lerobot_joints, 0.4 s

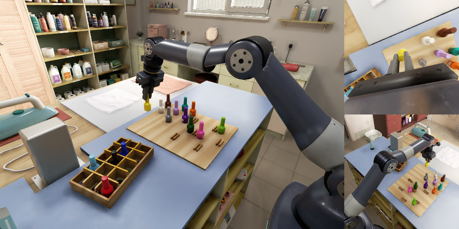R joints 2 60 29 0 75 3, 758 -21 138, 27 -1 -96, -8 -100 -1, 15. Torso joints 530. Base. Camera 205 499 492, 53 -68 -51, -78 -63 2
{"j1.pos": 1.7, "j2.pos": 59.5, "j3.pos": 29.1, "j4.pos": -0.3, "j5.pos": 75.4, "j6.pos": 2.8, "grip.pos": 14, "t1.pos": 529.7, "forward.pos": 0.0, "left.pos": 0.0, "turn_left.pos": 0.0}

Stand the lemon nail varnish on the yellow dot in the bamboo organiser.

{"j1.pos": -6.3, "j2.pos": 54.0, "j3.pos": 34.1, "j4.pos": -2.5, "j5.pos": 76.2, "j6.pos": 11.0, "grip.pos": 0, "t1.pos": 529.7, "forward.pos": 0.0, "left.pos": 0.2, "turn_left.pos": 0.0}
